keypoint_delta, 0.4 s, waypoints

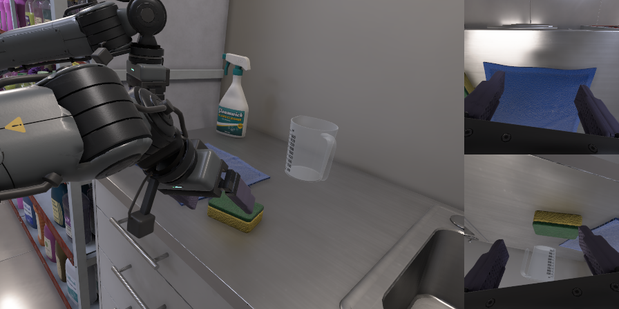R 8 257 437, 49 70 52, -86 29 43, 94. L -162 203 639, 0 100 0, -56 0 83, 94. Base. Camera 1255, 4 37 93, 99 -11 0

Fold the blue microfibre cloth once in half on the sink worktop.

R505514537510494475515547418 L500500500 B500500500
